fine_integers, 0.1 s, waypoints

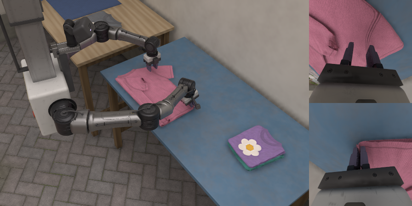R 730 -173 25, 28 7 -96, -93 -21 -29, 5. L 629 165 65, 0 0 -100, 98 21 0, 36. Camera 22 -1277 1347, 28 64 -71, 92 -39 1
73030,-17339,2455,-22591,18145,-2665,526,62865,16525,6461,19788,24378,27,3574

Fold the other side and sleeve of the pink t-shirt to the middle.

73102,-16898,2469,-22587,18130,-2672,686,62801,16925,6476,19685,24459,27,3575
